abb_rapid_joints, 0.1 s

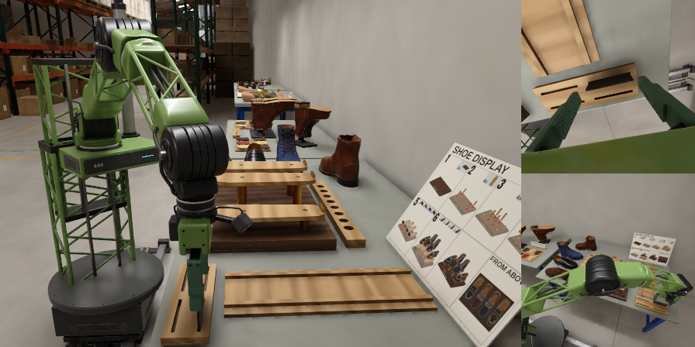R joints 16 63 54 0 63 -63, 1088 -288 78, 0 0 -100, 74 -68 0, 100. Torso joints 595. Base. Camera 1581 -648 467, -66 69 -29, 72 70 1
MoveAbsJ [15.7,63.0,54.0,0.1,62.9,-63.3], vmax, fine, tool0;
g_MoveTo 100.2;
Set_torso [594.6];
Set_base [0.0,0.0,0.0];

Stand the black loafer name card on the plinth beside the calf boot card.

MoveAbsJ [15.7,63.5,53.8,0.1,62.6,-63.3], vmax, fine, tool0;
Set_base [0.1,-0.1,0.0];
